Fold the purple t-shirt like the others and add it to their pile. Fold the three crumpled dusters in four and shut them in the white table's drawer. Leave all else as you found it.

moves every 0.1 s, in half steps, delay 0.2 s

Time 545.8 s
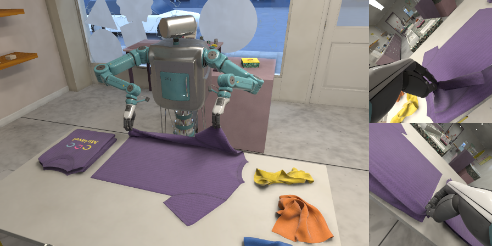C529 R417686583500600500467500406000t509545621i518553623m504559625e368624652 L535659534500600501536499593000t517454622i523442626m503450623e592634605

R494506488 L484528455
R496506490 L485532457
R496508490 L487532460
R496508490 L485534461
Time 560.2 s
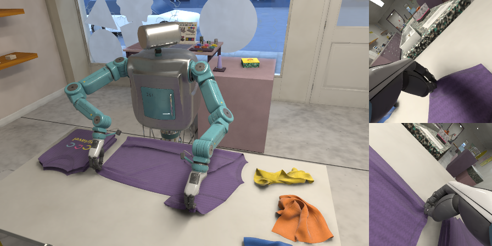C529 R390694508500600500467500406000t516544622i522555625m504553624e349628583 L501689438500600500533500595000t519451621i523442626m505456621e540644527

R502486508 L509458524
R502486506e496486500 L507456524
R504486506 L507456524
R504488508 L509458524e530484507
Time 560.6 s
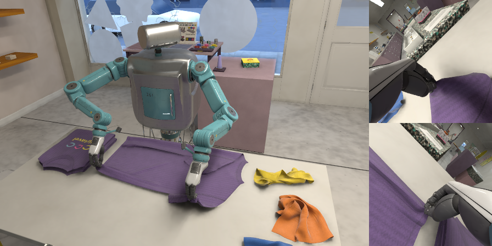C529 R391691509500600500467500406000t516544622i521555625m504553624e348626584 L503680443500600500533500595000t517451621i521442626m505456621e546643528

R504488508 L509462526
R502490510 L511464528
R504492512 L511468532
R504492512 L511470534
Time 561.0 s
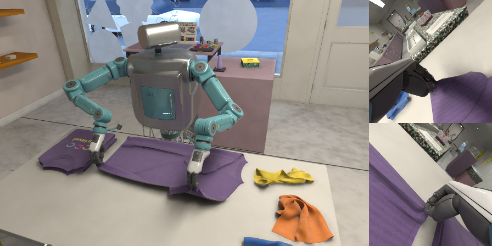C529 R391689511500600500467500406000t516544622i521555625m504553624e347625584 L504672448500600500533500595000t517451621i521442626m505456621e551641530

R504492512 L511472534
R504492512 L513472534
R504492512 L513474536
R506492512 L513474536
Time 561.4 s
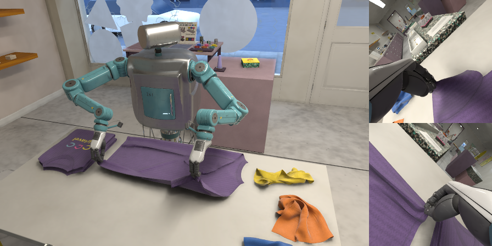C529 R392687514500600500467500406000t516544622i521555625m504553624e346624586 L507664456500600500533500595000t517451621i522442626m505456621e558639533

R504494512 L513476538
R504496514 L515480543
R504496514 L514484547
R505496516 L516490549
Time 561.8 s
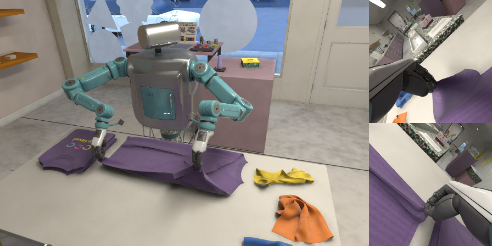C529 R393685516500600500467500406000t516544622i521555625m504553624e345624587 L510659464500600500533500595000t517451621i522442626m505456621e565637537

R505498516 L516490549
R505498516 L516492549
R506498514 L516496549
R506500514 L516500545500502500500
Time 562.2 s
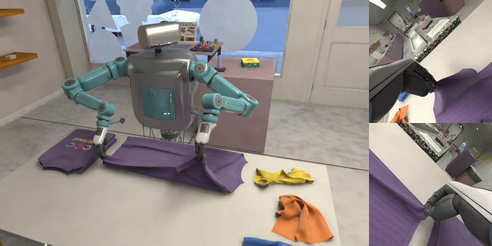C529 R394685519500600500467500406000t516544622i521555625m504553624e345624588 L513657473500600500532500595000t517451621i522442626m505456621e571636542

R506502514 L517506543500504500500
R504502512 L515510541502504500500
R504504512 L515512539502504500500
R504504512 L515514539500506500500
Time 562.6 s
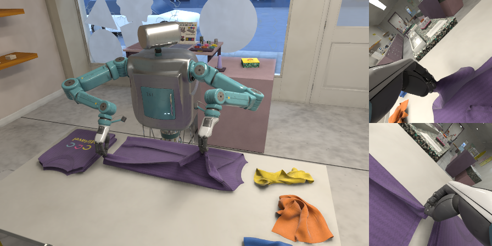C529 R395685522500600500467500406000t516544622i521555625m504553624e344625588 L517657483500600499534501594000t517451621i522442626m505456621e579631550

R504504512 L513514538500506500500e537416537
R504504512e498496502 L511514538e529374533
R504504512 L511516536500504500500e511348524
R504504510 L509520536502506500500
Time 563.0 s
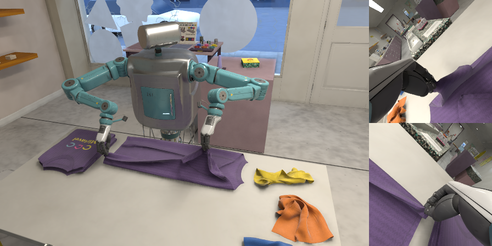C529 R396686525500600500467500406000t516544622i521555625m504553624e344625589 L520660492500600499537501593000t517451621i522442626m505456621e589611559

R504506510 L513522534502506502500
R504506508 L513524532
R504506508 L515526535500504500500
R504506510 L513528534500506500500
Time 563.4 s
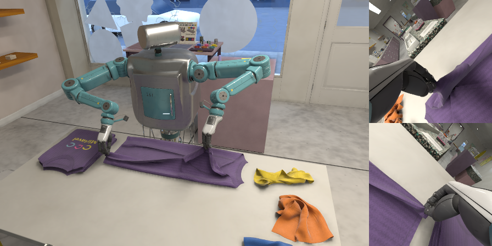C529 R397687527500600500467500406000t516544622i521555625m504553624e343625590 L522664500500600500541500591000t517451621i522442626m505456621e588592563

R504506510 L511528532
R504506508 L511528532500504500500
R502506508 L511528532500506500500
R502506508 L509532530502506500500
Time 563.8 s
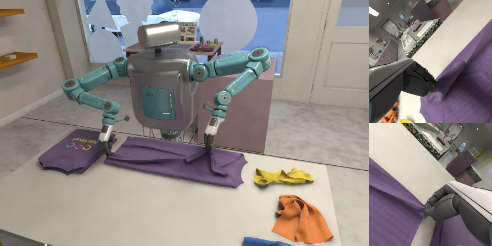C529 R398688529500600500467500406000t516544622i521555625m504553624e343627590 L525670507500600500544500590000t517451621i522442626m505456621e588588567

R502508508 L509534526502506500500
R504510508 L509538526500506500500
R504510510 L509538526500506500500
R504508510 L507536524500506500500
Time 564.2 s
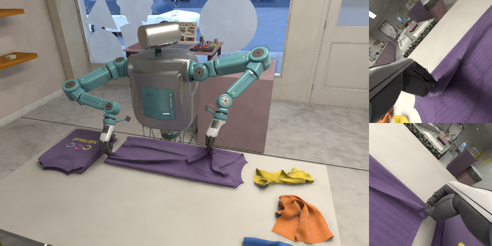C529 R398689531500600500467500406000t516544622i521555625m504553624e343628591 L527677513500600500548500588000t517451621i522442626m505456621e589589568

R502508508 L507534522500506498500
R502510506 L505530518500506500500
R502510506 L506528514500504500500
R502508506 L506524512500504500500
